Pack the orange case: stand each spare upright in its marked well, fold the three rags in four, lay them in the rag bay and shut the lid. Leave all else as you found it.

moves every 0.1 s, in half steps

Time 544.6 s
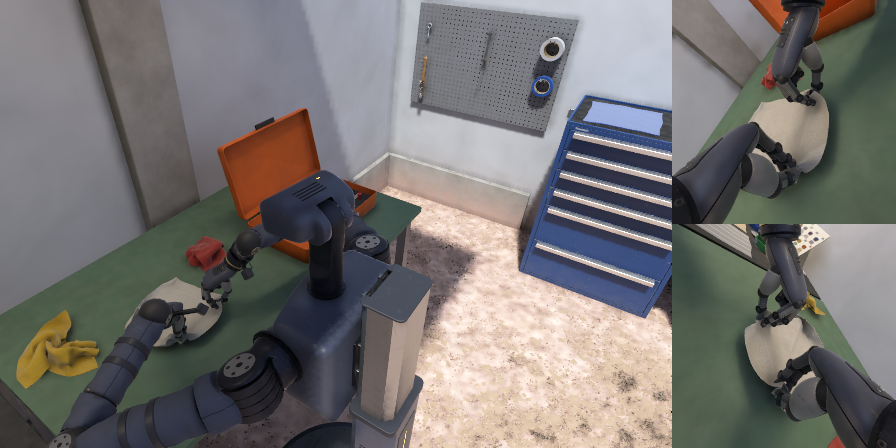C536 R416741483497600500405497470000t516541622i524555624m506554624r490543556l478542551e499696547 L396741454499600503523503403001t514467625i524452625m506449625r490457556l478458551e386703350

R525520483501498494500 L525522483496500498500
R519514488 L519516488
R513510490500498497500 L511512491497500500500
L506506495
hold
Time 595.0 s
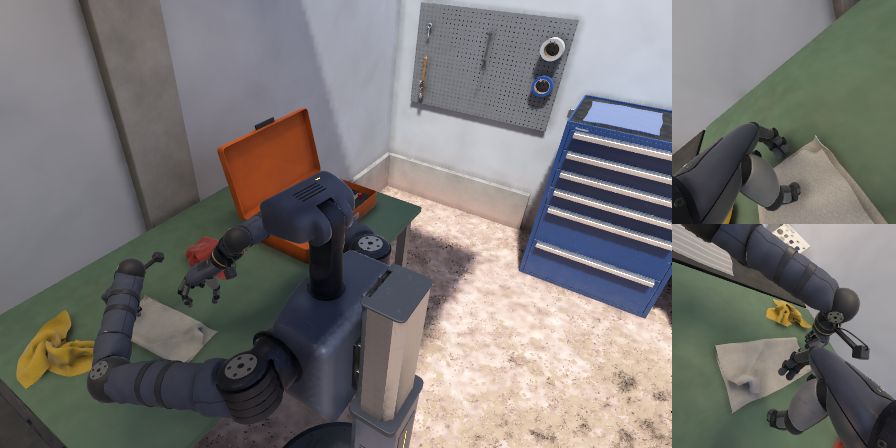C536 R408727471492600498402491481050t515514625i524579626m506580625r490540566l479539559e485687542 L349748482504600497587495451044t515483624i524424625m507424625r490460566l479461560e384706392

L500506500
L500506500
hold
hold
L502504499t500495500i500505500m500505500
L505502496
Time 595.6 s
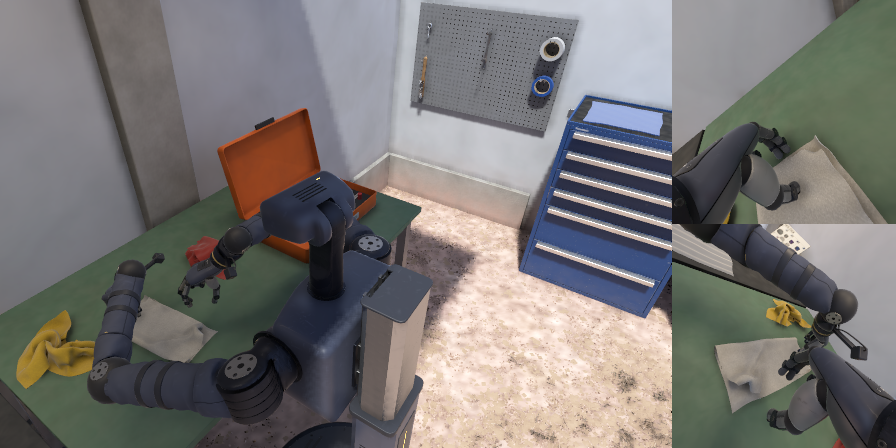C536 R408727471492600498402491481050t515514625i524579626m506580625r490540566l479539559e485687542 L349748482504600497587495451040t515481624i524426625m507427625r490460566l479461560e384707392

Lm500505500
L505502496t500496500i500505500m500505500
L505502496
L505502496t500497500i500505500m500505500
L505502496t500497500i500505500m500505500
